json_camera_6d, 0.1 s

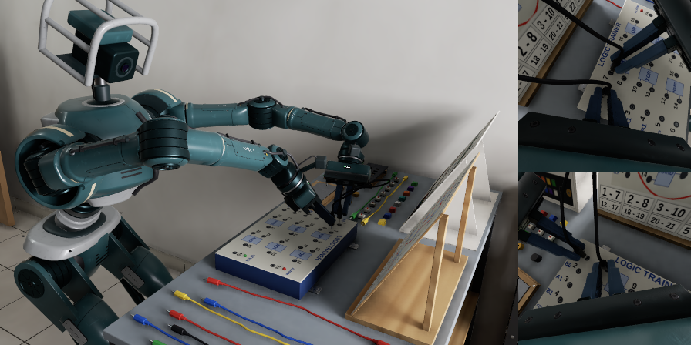R 168 110 1152, 68 65 35, 14 35 -93, 11. L 207 94 1203, -23 93 -29, -93 -13 34, 11. Base. Camera 600, 0 -93 -36
{"right": {"position": [0.168, 0.110, 1.152], "rotation": [0.723, -0.676, -0.144, 0.142, 0.350, -0.926], "gripper": 0.011}, "left": {"position": [0.207, 0.094, 1.203], "rotation": [-0.279, -0.349, -0.895, -0.931, -0.130, 0.341], "gripper": 0.011}, "base": [0.000, 0.000, 0.000]}

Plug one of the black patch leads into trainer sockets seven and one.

{"right": {"position": [0.168, 0.118, 1.155], "rotation": [0.723, -0.675, -0.145, 0.142, 0.350, -0.926], "gripper": 0.000}, "left": {"position": [0.207, 0.100, 1.205], "rotation": [-0.279, -0.349, -0.895, -0.931, -0.129, 0.341], "gripper": 0.000}, "base": [0.000, 0.000, 0.000]}
